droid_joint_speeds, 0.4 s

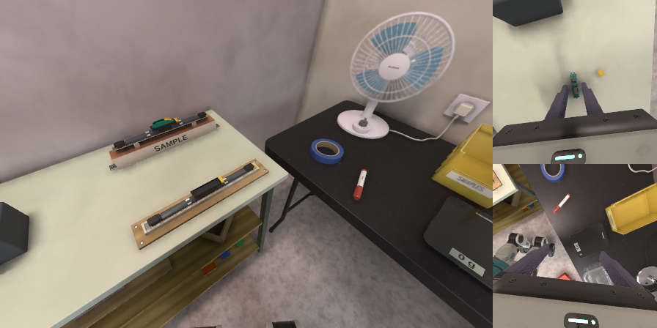R joints 140 -11 99 89 41 93 105, 342 -487 300, 0 0 -100, 0 -100 0, 128. L joints 82 114 -89 79 94 -85 -96, 177 721 26, 0 0 -100, -87 -48 0, 34. Torso joints 249. Base. Camera 150 -4 439, 69 -4 -72, -5 -100 0

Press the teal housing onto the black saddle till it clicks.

[0.00, 0.00, 0.00, 0.00, 0.00, 0.00, 0.00, 0.00, 0.00, 0.00, -0.03, 0.00, 0.01, 0.03, 0.00, 0.73, 0.000, 0.000, 0.000, 0.000]
